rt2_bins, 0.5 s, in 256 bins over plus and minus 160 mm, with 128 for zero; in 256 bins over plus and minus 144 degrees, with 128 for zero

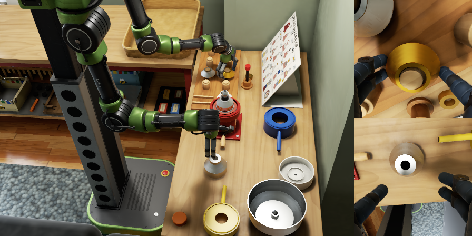R 473 -187 913, 0 0 -100, 0 -100 0, 71, tips 0 -45 145, 12 44 146, -12 44 146. L 488 425 779, -1 -1 -100, 64 77 -2, 70, tips 0 45 146, 12 -43 147, -12 -43 147. Base. Camera 614 -1252 2190, -17 68 -72, 98 16 -9

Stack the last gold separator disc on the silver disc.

0 128 128 128 128 128 128 110 128 128 128 128 128 128 128 128 128 129 88 195 128 128 128 142 128 128 128 128 128 128 128 128 128 128 128 128
